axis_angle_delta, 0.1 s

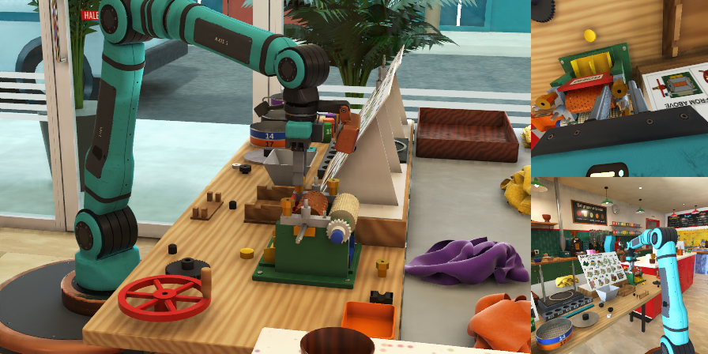R 622 -404 939, -1 0 -100, 3 100 -1, 32. Base. Camera 762 -1933 1414, -13 95 -30, 99 14 1

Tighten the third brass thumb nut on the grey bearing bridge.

position: 0.1 0.0 0.0; rotation: 0.21 -0.01 0.98 0.5
